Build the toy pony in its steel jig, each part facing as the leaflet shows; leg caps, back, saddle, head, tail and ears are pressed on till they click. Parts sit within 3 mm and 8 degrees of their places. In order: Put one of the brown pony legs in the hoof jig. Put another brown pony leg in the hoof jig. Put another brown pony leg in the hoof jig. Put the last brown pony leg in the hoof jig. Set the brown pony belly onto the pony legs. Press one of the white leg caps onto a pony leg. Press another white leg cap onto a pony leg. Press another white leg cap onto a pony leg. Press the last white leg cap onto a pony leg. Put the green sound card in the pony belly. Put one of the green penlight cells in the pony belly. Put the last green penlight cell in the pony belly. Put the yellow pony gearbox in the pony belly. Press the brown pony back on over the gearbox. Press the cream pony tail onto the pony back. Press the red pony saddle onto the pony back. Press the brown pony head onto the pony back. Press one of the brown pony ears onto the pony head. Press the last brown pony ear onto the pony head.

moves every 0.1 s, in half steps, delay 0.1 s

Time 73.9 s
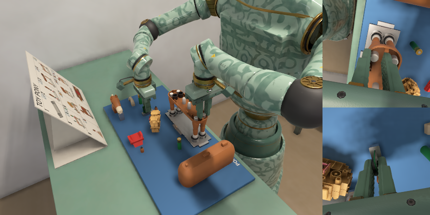C540 R476658430500600501453500588008e481603501 L528634391501600501412502452021e564573329

hold
R502496500 L502496500
R502482500 L502482500
R502462500 L502466500
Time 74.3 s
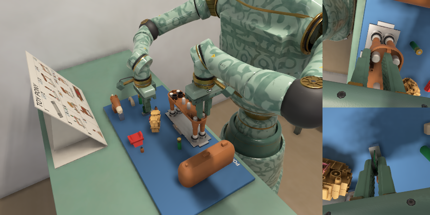C540 R476657430500600501453499588008e481602501 L528633391501600501412502452019e565572329

R504436497502500498500 L499460492500494500500
R509416494503500493500 L499466482500486500500
R520408487503500493500 L496472462500474500500
R533410476505500491500 L496476448500468500500
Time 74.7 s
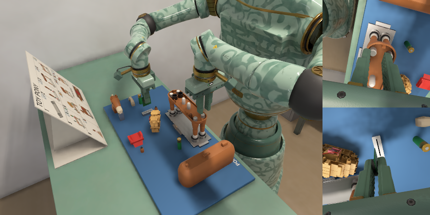C540 R477644429503600502453500588008e479596500 L528627389501600501415502447019e566567328

R549420464505500491500 L494482438500464498500
R561432453505498491500 L493488434498462498500e537496478
R570448446505498491500 L493494434498462500500e539500477
R575460439505500491500 L493498434498462500500
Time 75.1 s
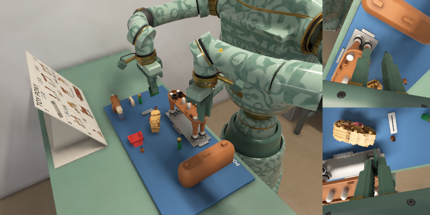C540 R490627419509599505452500588008e477586487 L527623374501600501435502424019e576565322

R581474436505500491500 L493500434500462500500
R583482436505500491500 L493500432500462500500
R583488438503500491500 L495504434498462500500
R581492438503500491500 L494508436498464500500
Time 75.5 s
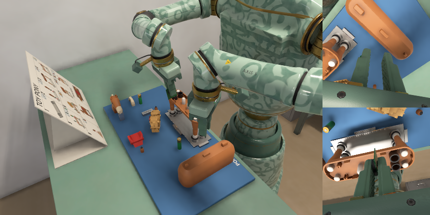C540 R507623405515598509452499588008e481584469 L525624360501600501459502409019e584565319

R575500441503500493500 L495514444498466500500
R565510449503500493500 L496520454498472500500
R543518467 L497522472498480500500
R522522484 L498520488500490500500
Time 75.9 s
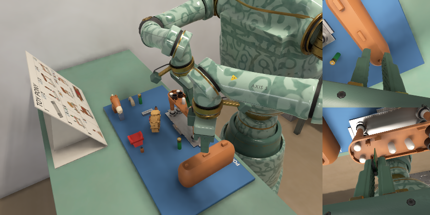C540 R520624395519597511452499588008e488586456 L524628350501600501478501402019e587567317

R508516497500500498500
L500504500
hold
hold
hold
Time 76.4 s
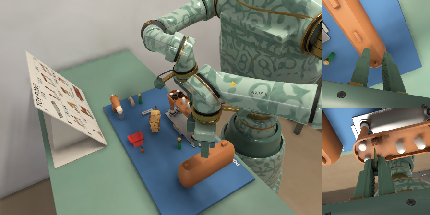C540 R521626394520597511452500588008e489588455 L524629350501600501480501402019e587568317

hold
R500498502
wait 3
R500504500
R500508500
R500510500
R500510502
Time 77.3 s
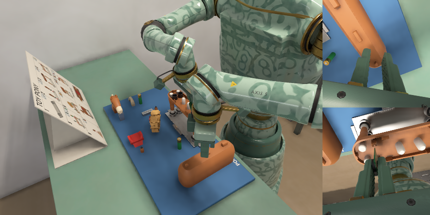C540 R521628394520597511452500588008e489588456 L524629350501600501479501402019e587568317

R500508502
hold
hold
hold
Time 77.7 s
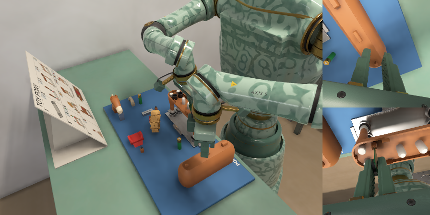C540 R521629394520597511452500588008e489589456 L524629350501600501479501402019e587568317

R500500500498500502500
R498500498497500505500
R500502500494500511500
R502504502491500518500
R505506503488500524500e495490505
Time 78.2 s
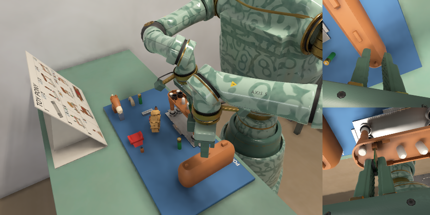C540 R520629394516598509452500588008e488589456 L524629350501600501479501402019e587568317

R507508503486500527500
R507512503491500518500e497490505
R504512501
R500508502
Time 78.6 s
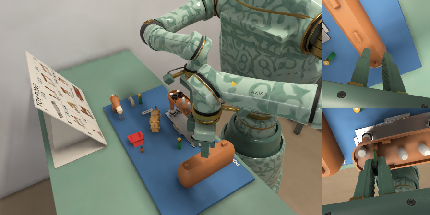C540 R521632395500600501452499588008e488587457 L524629350501600501480501402019e587567317

hold
hold
hold
R502498500500500500514
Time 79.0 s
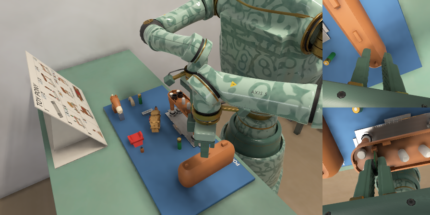C540 R521632395500600501452499588008e488588458 L524629350501600501479501402019e587567317

R502500500500500500506
hold
R500500502
hold
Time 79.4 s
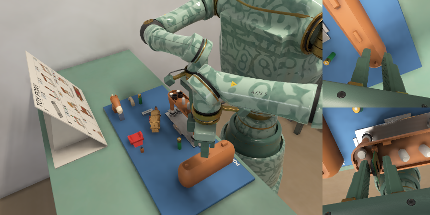C540 R521633395500600501452499588022e488588457 L524629350501600501479501402019e587567317

hold
hold
hold
R500488500
R500470500
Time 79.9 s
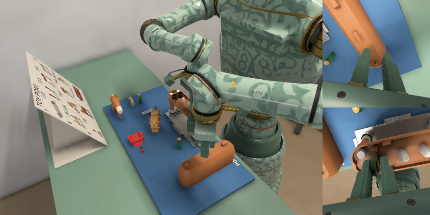C540 R521632395500600501452499588014e488587457 L524629350501600501479501402019e587567317

R491458510 L497502509500498500511
R476460524 L490508524500494500500
R455474546 L477518544500488500500
R435494563 L464528565500476500500
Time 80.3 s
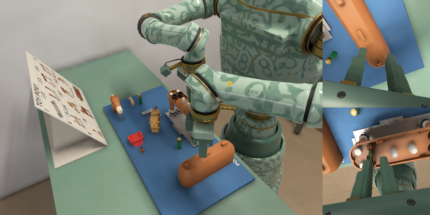C540 R516625399500600501452500588014e484582463 L521631354501600501484501401030e583568319

R425512573500500500517 L458534580500468500500
R422522578 L457538586498464500500
R424528577e479518597 L459540584500464502500
R424532577 L460538578500464502500
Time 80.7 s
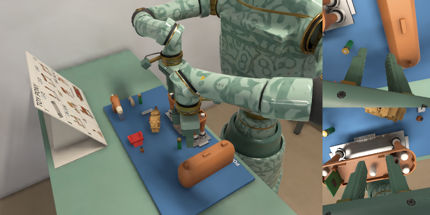C540 R500629415500600500452500588031e478584483 L512639371502600500509500400030e567570328

R425536575 L468536562500472502500
R425538575 L479530542500482502500
R425538575 L490520524
R425538575 L497508509500496502500
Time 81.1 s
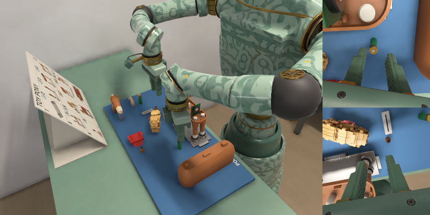C540 R484637431501600501452500588031e477587502 L507646380502600500523500403030e559572334

R427538571
R432538566
R446536555
R464530538
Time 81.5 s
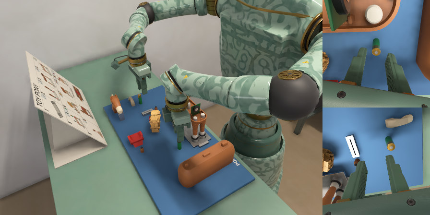C540 R470645445501600501452500588031e480589516 L507646381501600500524500403030e559573334

R481520519
R493508507
hold
R500498500
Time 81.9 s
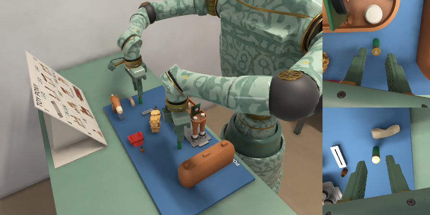C540 R467648447501600501452499588031e480589518 L507646381501600501524500403030e559573334

hold
L500510502
L500526502
L500538500
L500540500
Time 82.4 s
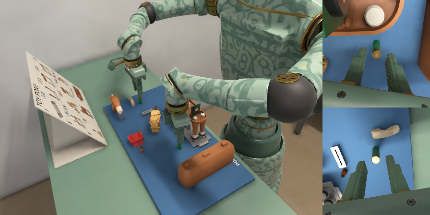C540 R467648447500600501452499588031e480589518 L507651381501600500524500403030e558576335

L502530500500502500500
hold
hold
L500498502
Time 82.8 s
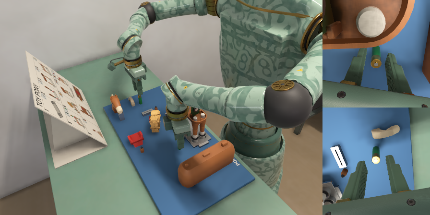C540 R467648447500600501452499588031e480589518 L507655381501600500523500403030e558578335

L500498502500500500470
hold
hold
hold
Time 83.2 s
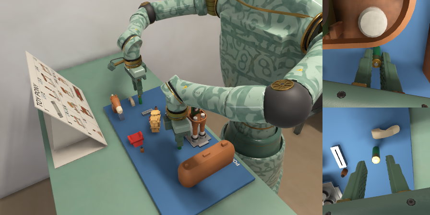C540 R467648447500600501452499588031e480589518 L507655381501600500523500403013e558578335

L500490500
L500472500
L500448502
L503426508
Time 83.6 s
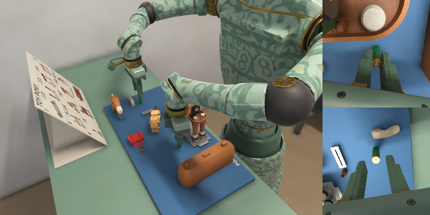C540 R467648447500600501452499588031e480589518 L507649381501600501523500403013e558575335

L503412518
L503406530
L504410548
L506418564
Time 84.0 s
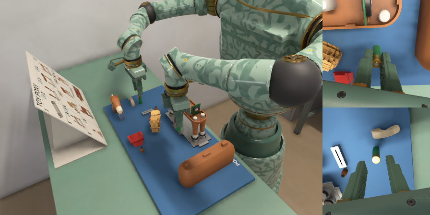C540 R467648447500600501452499588031e480589518 L507633385501600500523500403013e558565336

L509434578
L511446589
L510460596
L510470600
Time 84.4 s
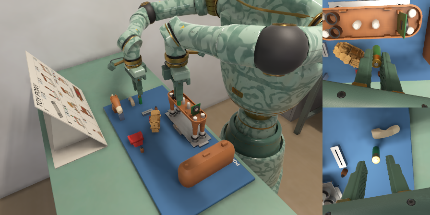C540 R467648447500600501452499588031e480589518 L509619405501600500523499403013e551552348

L509486592
L509504578
L506522552
L504530526
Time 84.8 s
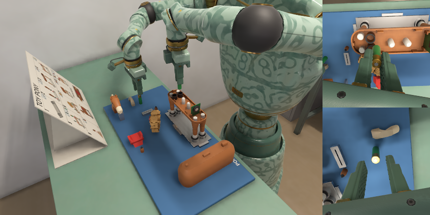C540 R467648447500600501452499588031e480589518 L511619421502600499523499403013e545550360

L501524508
L500512502
hold
hold
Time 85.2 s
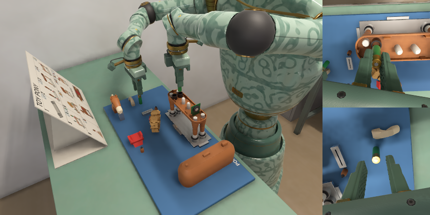C540 R467648447500600501452499588031e480589518 L511623422502600500523500403013e544552361

hold
L502508500502500500500
L502518500
L502522500e495520497
L502520500e495520497
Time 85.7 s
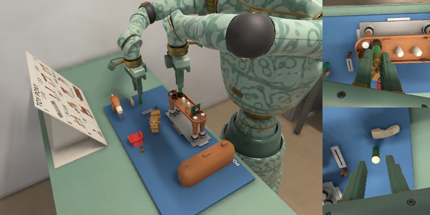C540 R467648447500600501452499588031e480589518 L511625422502600501523501403013e544554360

L502520502
L500518500
hold
L502502500
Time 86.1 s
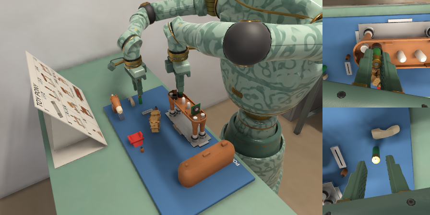C540 R467648447500600501452499588031e480590518 L511629422502600501523500403013e543557360

hold
hold
R502518500
R504536499
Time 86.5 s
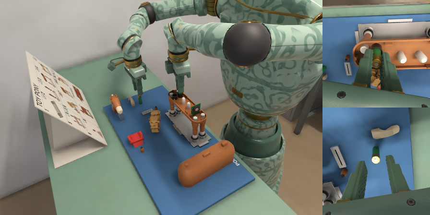C540 R467648447500600501452499588031e480590518 L511629422502600501523501403013e543557360

R504542499
R502536500
R500522502
hold
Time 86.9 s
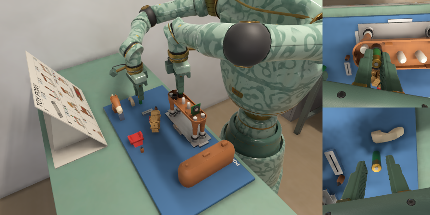C540 R468656447501600501452499588031e481594517 L511629422502600501523500403013e543557360

hold
R502498500500500500470 L500500502500498500515
L500500502500498500506
L500500500500500500500
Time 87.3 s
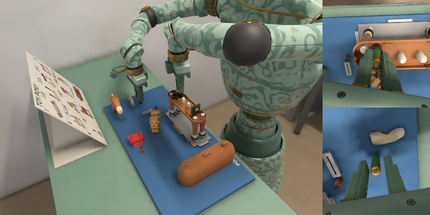C540 R468656447500600501452499588013e481594518 L511629422502600501524500403015e543557360

hold
R502496500 L502496500
R504480497 L502480500
R509460494 L503464495
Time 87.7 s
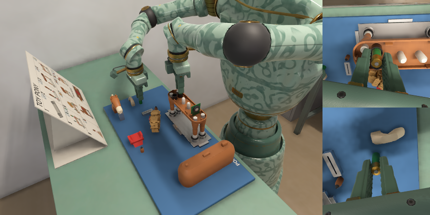C540 R468655447500600501452499588013e481593517 L511628422502600501523501403019e543556360

R525440482 L508460476500498500500
R545430466 L513464453500494500500
R561426453 L520472426500490500500
R570430448 L527484406500488500540
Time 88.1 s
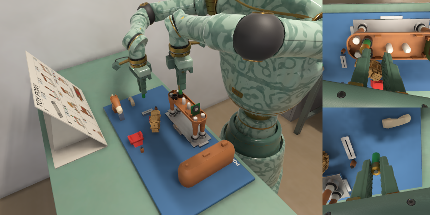C540 R476641441500600501452499588013e478588513 L513621413501600501527501404019e549551352

R574434445500500500500 L529494396500488500540
R576438445 L529500394500488498537
R578442445 L529504392498486498500
R578446445 L529508394498486500500e573514429
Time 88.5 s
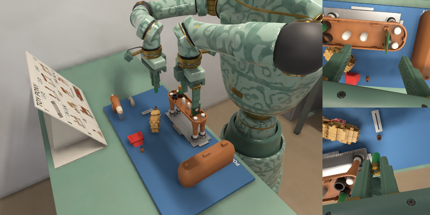C540 R491628429500600501452499588013e476583499 L519620391501600502536501407074e563551335

R572458448 L529514394498488500500e572524435
R562472455 L529524396500488498500
R542496471 L527538402498488498500
R522510484 L524548413498486500500
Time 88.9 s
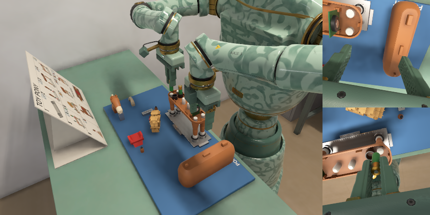C540 R503622420500600501452499588013e477580487 L524624372501600502543501410074e575555325

R507512495 L518562436498488500500
L513570457498490500500
L507560479498492500500
R500500502 L503542491
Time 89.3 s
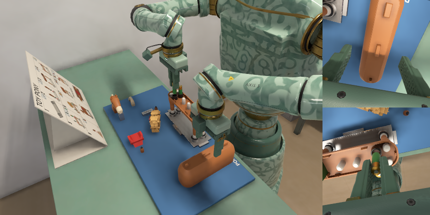C540 R505624419500600500452500588013e477581484 L528639360501600501551501414074e584565319

L500520500500498500500
L500506502
hold
hold
R500508500
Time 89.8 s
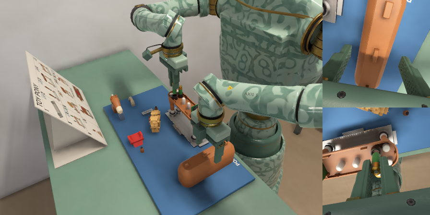C540 R505624419500600500452500588013e477582484 L528641359501600501552501414074e584567319

R500518500
R500522500
R502520500
R502518500
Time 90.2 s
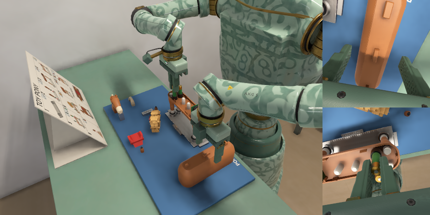C540 R505628419500600501452500588013e477584485 L528641359501600501552501414074e584567319

R500516502
R500510502
hold
L502500500
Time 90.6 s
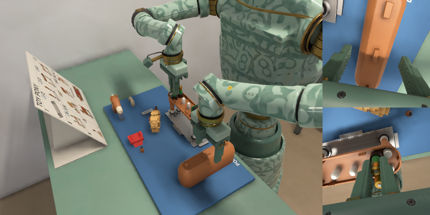C540 R505631419500600500452500588013e477585485 L528641359501600501552501414074e584567319

hold
R500500500500500500514
R500500500500500500506
hold
hold
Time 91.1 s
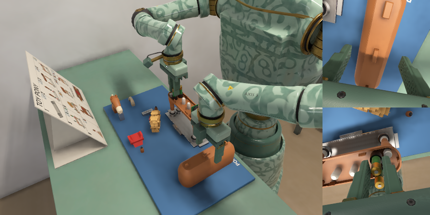C540 R505631419500600501452500588019e477586485 L528641359501600501552501414074e584567318

R502496500
R502480500e501496496
R500466500
R498466500500494500500
R493472497500488500500
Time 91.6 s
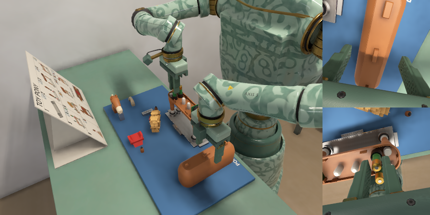C540 R505626419500600500452500588019e477583485 L528641359501600501552501414074e584567319

R481480493500478500500
R472488488500470500500
R465496483500464500500
R463504482500460500539
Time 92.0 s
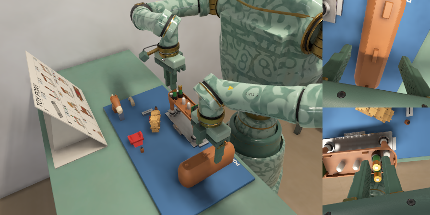C540 R500623417500600501437500578019e477579484 L528641359501600501552501414074e584567319

R461512482500460500500
R461518484500460500500
R463522484500462502500
R467524485498462502500
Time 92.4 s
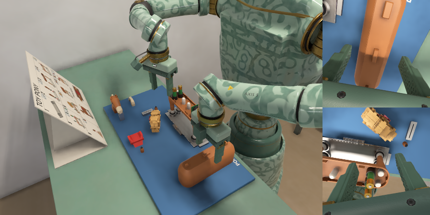C540 R492626413501600501417500556058e477577483 L528641359501600501552501414074e584567319

R471530486498460500500
R476536490500460500500
R483538493500462500500
R487540494500462500500
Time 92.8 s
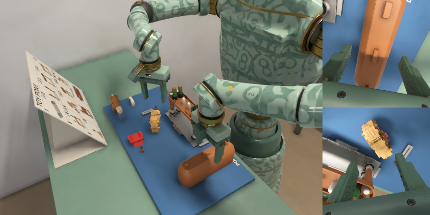C540 R486633411500600502405500531058e477579482 L528641359501600501552501414074e584567319

R491538497498464500500
R496534499498470502500
R500528500498480502500
R500522500500490500500
